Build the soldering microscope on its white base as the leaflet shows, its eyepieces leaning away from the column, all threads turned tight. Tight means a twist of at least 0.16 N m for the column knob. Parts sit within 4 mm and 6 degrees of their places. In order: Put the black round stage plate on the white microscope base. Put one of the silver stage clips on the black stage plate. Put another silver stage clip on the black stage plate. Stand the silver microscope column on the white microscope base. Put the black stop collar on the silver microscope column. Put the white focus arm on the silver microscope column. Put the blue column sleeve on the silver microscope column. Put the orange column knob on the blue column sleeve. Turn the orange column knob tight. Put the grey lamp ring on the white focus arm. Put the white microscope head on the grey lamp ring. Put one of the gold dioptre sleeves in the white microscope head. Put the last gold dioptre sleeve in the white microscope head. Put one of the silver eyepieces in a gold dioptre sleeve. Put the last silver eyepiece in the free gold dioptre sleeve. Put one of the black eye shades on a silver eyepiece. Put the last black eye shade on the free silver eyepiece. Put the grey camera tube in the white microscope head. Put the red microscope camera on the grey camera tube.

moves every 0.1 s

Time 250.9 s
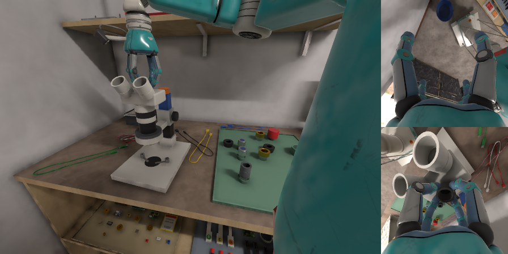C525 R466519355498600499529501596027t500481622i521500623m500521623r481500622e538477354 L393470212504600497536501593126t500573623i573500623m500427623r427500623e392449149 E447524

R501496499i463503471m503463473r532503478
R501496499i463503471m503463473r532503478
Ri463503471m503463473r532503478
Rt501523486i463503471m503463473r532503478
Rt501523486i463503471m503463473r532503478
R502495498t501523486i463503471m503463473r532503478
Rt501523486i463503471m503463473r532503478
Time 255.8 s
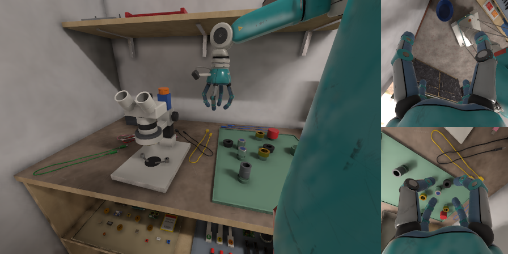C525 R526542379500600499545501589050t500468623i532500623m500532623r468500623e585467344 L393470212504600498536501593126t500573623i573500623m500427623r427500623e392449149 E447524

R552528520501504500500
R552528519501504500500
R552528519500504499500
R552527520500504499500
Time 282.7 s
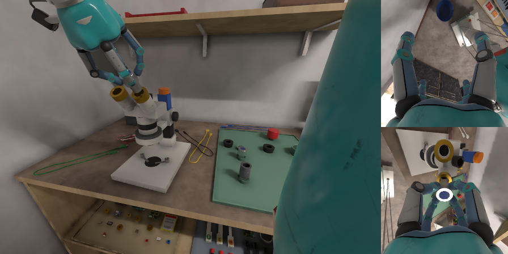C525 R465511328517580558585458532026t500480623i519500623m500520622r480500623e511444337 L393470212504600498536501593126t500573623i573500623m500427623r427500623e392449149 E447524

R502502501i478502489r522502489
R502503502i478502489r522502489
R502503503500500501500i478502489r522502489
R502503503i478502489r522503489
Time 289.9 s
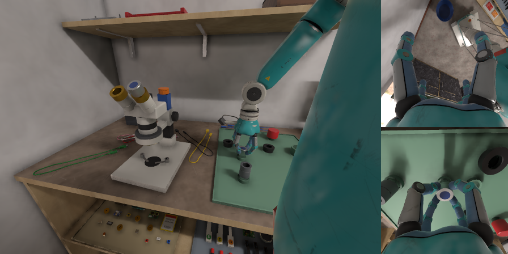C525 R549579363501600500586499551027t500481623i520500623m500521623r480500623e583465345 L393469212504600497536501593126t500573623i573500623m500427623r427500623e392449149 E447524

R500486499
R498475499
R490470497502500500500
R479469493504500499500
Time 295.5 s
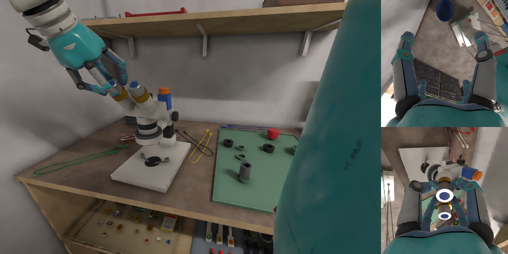C525 R451517337518580558584457532035t500476623i524500624m500525623r476500623e503450336 L393469212504600497536501593126t500573623i573500623m500427623r427500623e392449149 E447524

hold
hold
R500497499
R499490493
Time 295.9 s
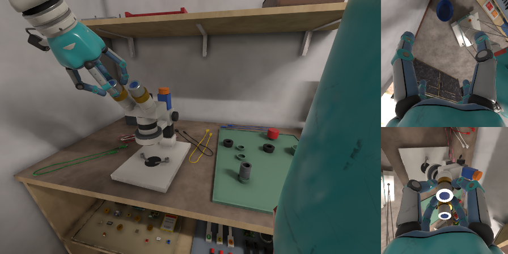C525 R451517337518580558584457532040t500474623i526500624m500526623r473500623e503450335 L393469212504600497536501593126t500573623i573500623m500427623r427500623e392449149 E447524

R501482487t500496500i504500500m500504501r496500500
R510479486499500501500t500492500i508500500m500508501r493500500e508484498
R523480488497500501500
R540481490494500502500m500505500
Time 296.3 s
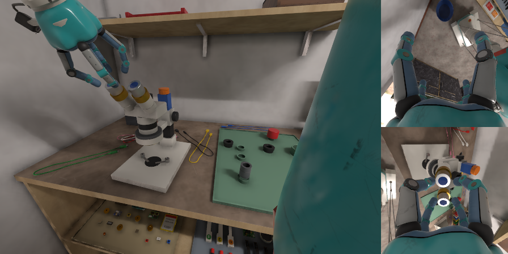C525 R455510332517581556585459533052t500467623i532500624m500532624r468500623e507445335 L393470212504600498536501593126t500573623i573500623m500427623r427500623e392449149 E447524

R554484492492501503500
R561492499490501503500
R562502508490501503500
R558515518490502503500
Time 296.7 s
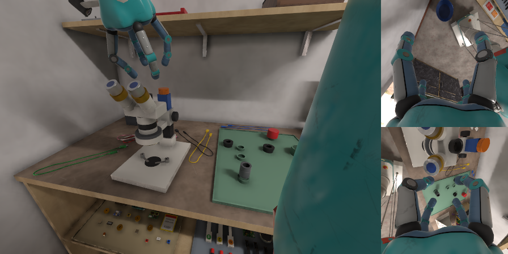C525 R479507331513588545587468538055t500466623i534500624m500534623r466500623e532442345 L393470212504600498536501593126t500573623i573500623m500427623r427500623e392449149 E447524

R552524526490502503500
R546531531491501502500e566519507
R541535533492501502500
R537537535492501503500
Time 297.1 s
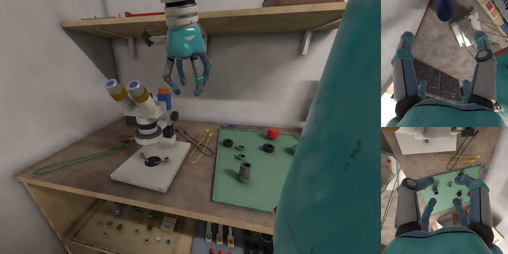C525 R498518342511594533589476539055t500466623i534500624m500534623r466500623e560450348 L393469212504600497536501593126t500573623i573500623m500427623r427500623e392449149 E447524

R536538536492500503500
R536539536493500502500
R535539536493501502500
R533540536493501503500
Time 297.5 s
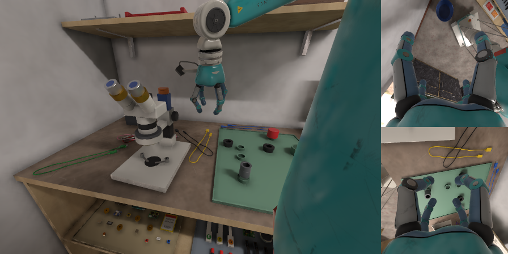C525 R515538359508598521590484541055t500466623i534500624m500534623r466500623e578457345 L393469212504600498536501593126t500573623i573500623m500427623r427500623e392448149 E447524

R533541535493501503500
R533542535493501503500
R532543534493501503500
R530543533494501502500e490511508
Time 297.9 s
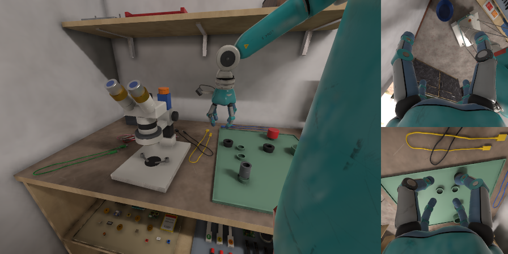C525 R529557374504599509591493541055t500466623i534500624m500534623r466500623e581462345 L393469212504600498536501593126t500573623i573500623m500427623r427500623e392448149 E447524

R528542531495500502500e485512510
R524538527495500502500
R520532521496500502500
R513524513498500501500
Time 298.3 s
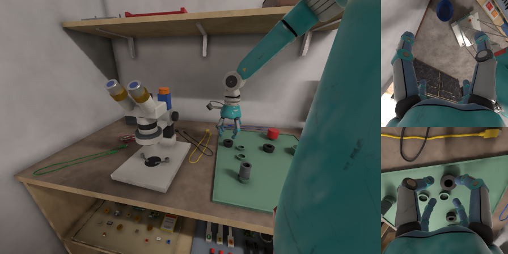C525 R540574386501600501591498541055t500466623i534500624m500534623r466500623e575468349 L393470212504600498536501593126t500573623i573500623m500427623r427500623e392449149 E447524

R506517506
R501509501500500500500
hold
hold
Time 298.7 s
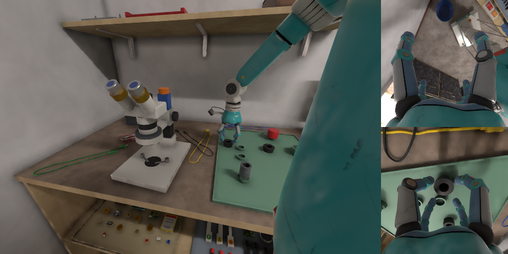C525 R542579388501600501591499541055t500466623i534500624m500534623r466500623e573472350 L393469212504600498536501593126t500573623i573500623m500427623r427500623e392449149 E447524

hold
R501505500
R500511499
R500512499500500501500
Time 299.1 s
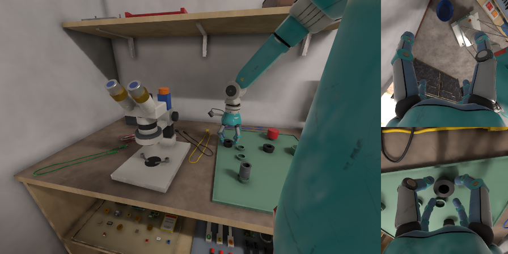C525 R542582387501600501591499541055t500466623i534500624m500534623r466500623e572473351 L393469212504600498536501593126t500573623i573500623m500427623r427500623e392449149 E447524

R500509500t500504500i495500500m500495500r505500500
Rt500505500i494500500
R500500499t500505500i494500500m500494500r506500500
Rt500505500i494500500m500494500r506500500
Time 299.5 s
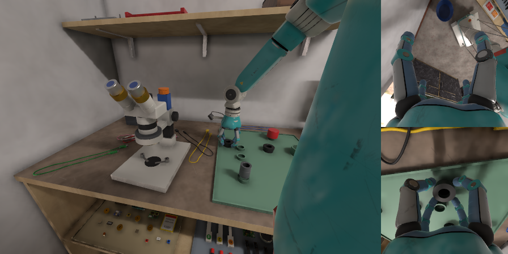C525 R541585387500600501591500541047t500470623i529500624m500530623r471500623e571475351 L393469212504600498536501593126t500573623i573500623m500427623r427500623e392449149 E447524

Rt500505500i494500500m500494500r506500500
Rt500505500i494500500m500494500r506500500
Rt500503499i495500498m500496498r505500498
Rt500508497i487500495m500488495r513500495
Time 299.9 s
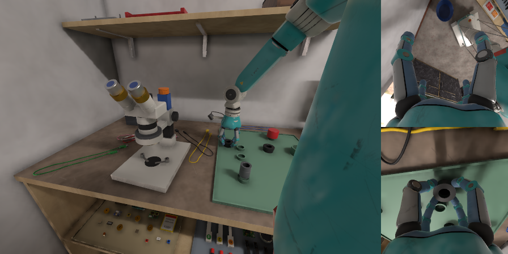C525 R541584387500600501591500541040t500473624i527500624m500527624r473500624e571475351 L393469212504600498536501593126t500573623i573500623m500427623r427500623e392449149 E447524

Rt500513494i480500491m500481491r520500491
Rt500514494i478500490m500480491r521500490
R500497500
R499487499
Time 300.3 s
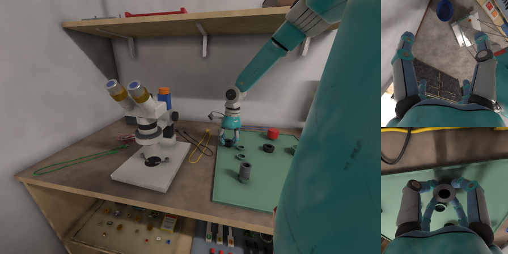C525 R541585387500600501591500541038t500474623i526500623m500525623r475500623e571475351 L393469212504600498536501593126t500573623i573500623m500427623r427500623e392449149 E447524

R496475497i479500491r520500491
R488464493502500499500
R479458489505500498500
R472452487506499498500
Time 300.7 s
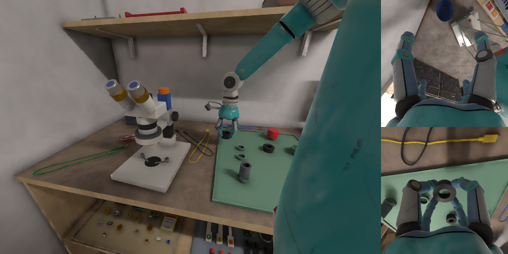C525 R536571385501600504591497541038t500474623i526500623m500525623r475500623e575467349 L393469212504600497536501593126t500573623i573500623m500427623r427500623e392449149 E447524

R469448486506499498500
R469447485506499498500
R469447485507499498500
R468447485507500498500
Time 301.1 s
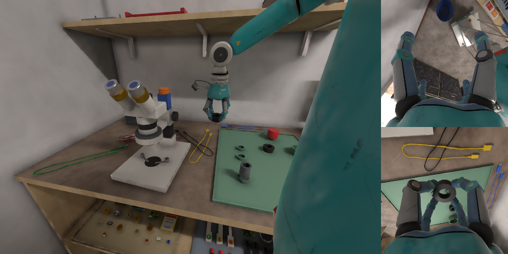C525 R522548379504599515590490542038t500474623i526500623m500525623r475500623e578460346 L393469212504600497536501593126t500573623i573500623m500427623r427500623e392449149 E447524

R468448484506500498500e490486500
R467449483506499498500
R465451481506499498500
R463455478506499497500
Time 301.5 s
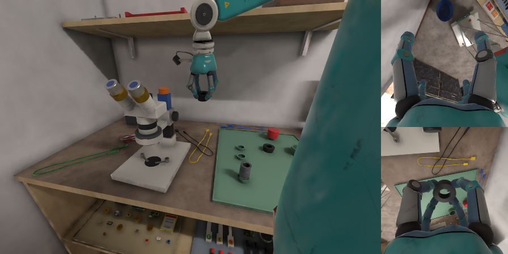C525 R508526372506597524590484541038t500474623i526500623m500525623r475500623e573454346 L393469212504600497536501593126t500573623i573500623m500427623r427500623e392449149 E447524

R460458475507499497500
R457463472508499497500
R456468469509499497500e450481501
R454475465509499497500e443481497
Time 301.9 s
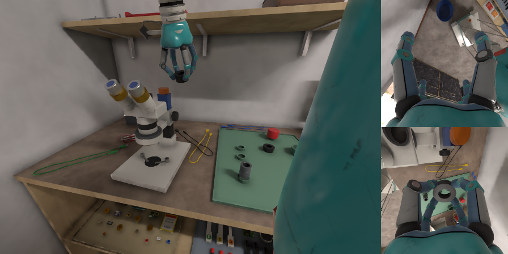C525 R489510361510593536588475540038t500474623i526500623m500525623r475500623e554447348 L393469212504600497536501593126t500573623i573500623m500427623r427500623e392448149 E447524

R453482463510499497500e437484493
R453488462510499497500e434488488
R452491461509499497500e433491482
R454495462507500497500e437495478
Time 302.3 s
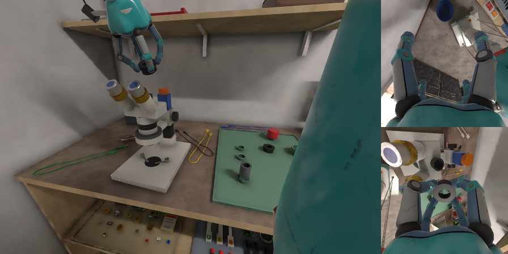C525 R471505347514587547587466537038t500474623i526500623m500525623r475500623e526442343 L393470212504600497536501593126t500573623i573500623m500427623r427500623e392449149 E447524

R457498464507500498500e442499475
R464504471507499498500e452503476
R473509480506499498500
R484512491504499499500
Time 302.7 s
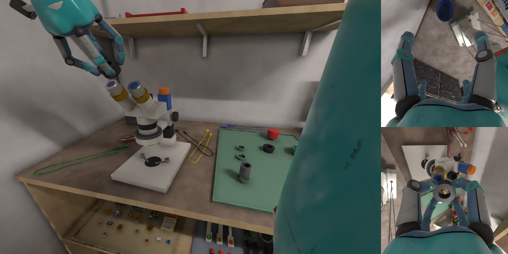C525 R452506332517580557585458533038t500474623i526500623m500525623r475500623e505443333 L393470212504600498536501593126t500573623i573500623m500427623r427500623e392449149 E447524

R493512499
R499507502
hold
R501499499
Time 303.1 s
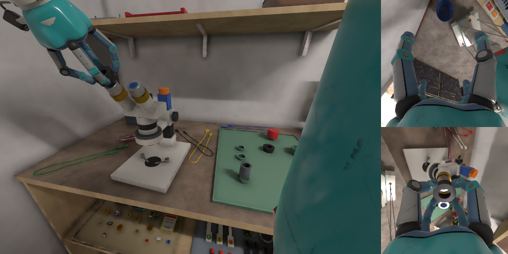C525 R450510332517580558584458533038t500474623i526500623m500525623r475500623e502445332 L393470212504600497536501593126t500573623i573500623m500427623r427500623e392449149 E447524

hold
hold
R501500500
R501502501
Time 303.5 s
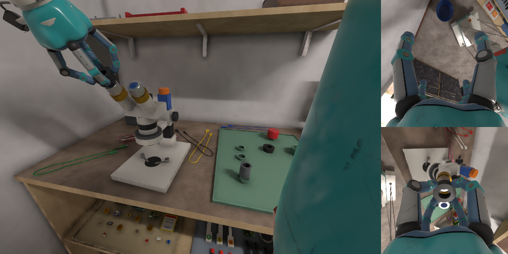C525 R450510332517580558585458533038t500474623i526500623m500525623r475500623e502445332 L393470212504600497536501593126t500573623i573500623m500427623r427500623e392449149 E447524

R502503502
R502503502
R502503502
R502503502
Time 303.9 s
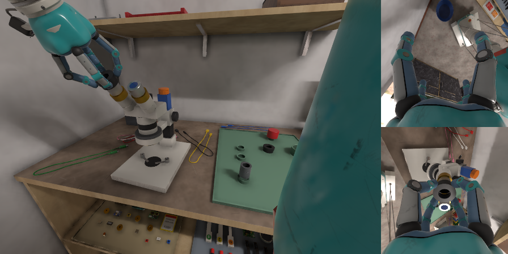C525 R450512333517580558585458533038t500474623i526500623m500525623r475500623e502446333 L393470212504600497536501593126t500573623i573500623m500427623r427500623e392449149 E447524

R502503503
R502503503
R502503503
R502503502
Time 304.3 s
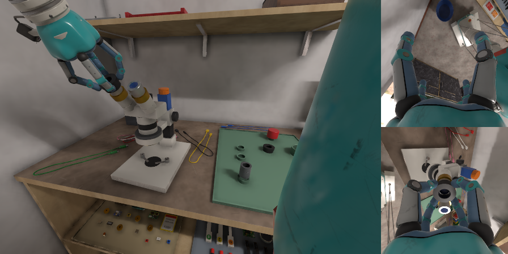C525 R451514335517580558585458533038t500474623i526500623m500525623r475500623e503447334 L393470212504600497536501593126t500573623i573500623m500427623r427500623e392449149 E447524

hold
R501500500
hold
hold
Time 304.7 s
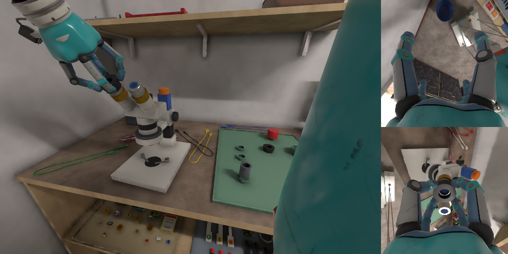C525 R451515335517580558585458533038t500474623i526500623m500525623r475500623e503447334 L393470212504600498536501593126t500573623i573500623m500427623r427500623e392449149 E447524

Rt500507498i489500496m500490497r510500497
Rt500499500i499500500m500499500r501500500
Rt500498500i501500500m500501500r499500500
Rt500498500i502500500m500503500r498500500
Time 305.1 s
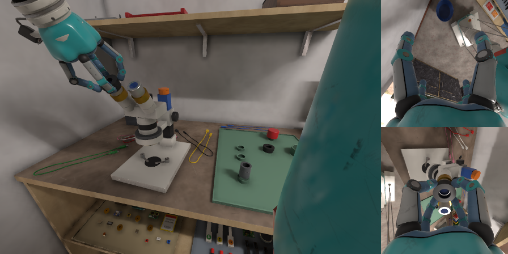C525 R451515335517580558585458533041t500472623i527500624m500527623r473500623e503447334 L393470212504600498536501593126t500573623i573500623m500427623r427500623e392449149 E447524

Rt500497500i503500500m500503500r497500500
Rt500495500i506500500m500505500r494500500
Rt500496500i505500500r495500500
hold
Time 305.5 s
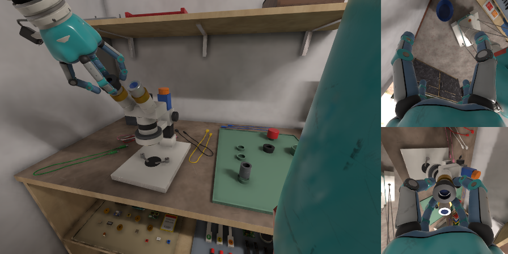C525 R451515335517580558584458533050t500468623i532500624m500531623r469500623e503447334 L393470212504600497536501593126t500573623i573500623m500427623r427500623e392449149 E447524

Ri501500500
hold
R500493496t500498500i501500500m500502500r498500500
R498483490
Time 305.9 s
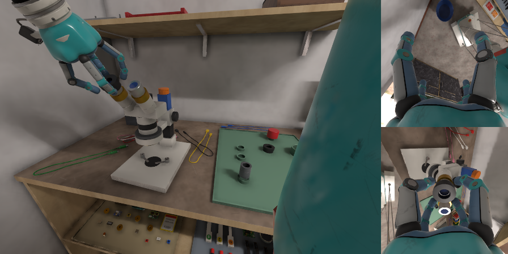C525 R451514335517580558584458533052t500467623i533500624m500533623r467500623e503447334 L393470212504600497536501593126t500573623i573500623m500427623r427500623e392449149 E447524

R499475489499499501500t500499500r499500500
R503473494
R515475503497500501500
R531479511495500501500
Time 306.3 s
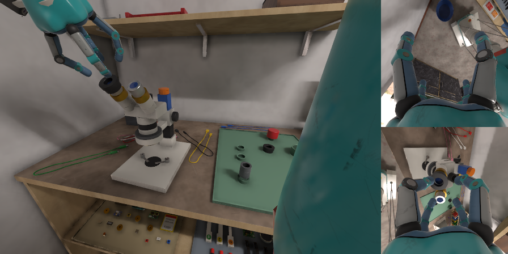C525 R452504333515581556585460535055t500466623i534500624m500534623r466500623e507442334 L393470212504600498536501593126t500573623i573500623m500427623r427500623e392449149 E447524

R546485516494500501500
R557491519494500501500
R561496520493500501500e568498520
R562498520493500501500
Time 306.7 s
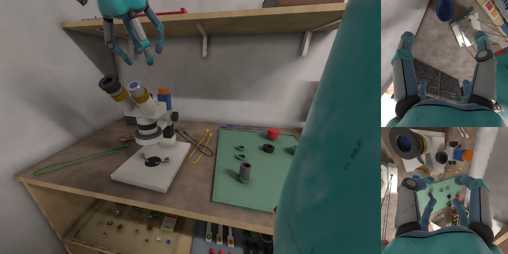C525 R471500339513586550585464538055t500466623i534500624m500534623r466500623e533439343 L393470212504600498536501593126t500573623i573500623m500427623r427500623e392449149 E447524

R561498520493499501500
R561498521493499501500
R561499521493500502500
R561502521493500502500
